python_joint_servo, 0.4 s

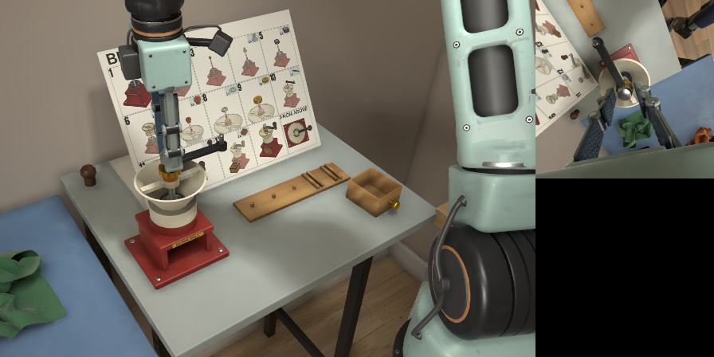R joints -127 -29 -125 97 -25 68 138, 499 -101 216, -1 0 -100, -77 64 1, 37. Torso joints 424. Base. Camera 82 413 679, 34 -71 -62, -88 -47 5
arm.servo_j([-2.223, -0.511, -2.190, 1.694, -0.443, 1.182, 2.414])
arm.gripper.move(0.037)
torso.move(0.424)
base.move(0.000, 0.000, 0.000)

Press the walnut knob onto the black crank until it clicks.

arm.servo_j([-2.221, -0.507, -2.185, 1.689, -0.440, 1.192, 2.412])
arm.gripper.move(0.044)
